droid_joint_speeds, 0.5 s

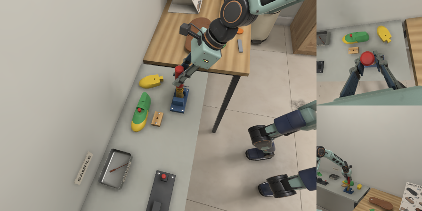R joints 4 28 -26 106 48 25 128, 602 -224 963, 51 -10 -86, -20 -98 0, 30. Torso joints 325. Camera 665 185 1472, 4 -51 -86, -99 11 -11

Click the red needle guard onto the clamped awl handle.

[0.10, 0.06, 0.12, 0.03, 0.13, -0.10, -0.14, 1.00, 0.000]
